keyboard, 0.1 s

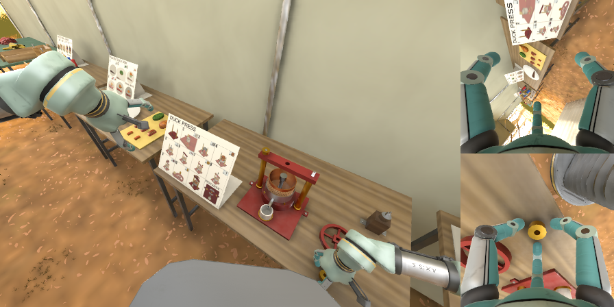R 318 716 155, 0 100 0, -98 0 21, 50, tips 0 -33 146, 29 16 147, -29 17 146. L -293 295 433, -11 74 66, 15 67 -73, 130, tips 0 74 147, 63 -36 147, -63 -36 147. Base. Head 6 44. Camera 737, 0 69 72, 100 0 0

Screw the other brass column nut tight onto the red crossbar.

R> x1 thumb 0 2 0 index -2 -1 0 middle 2 -1 0
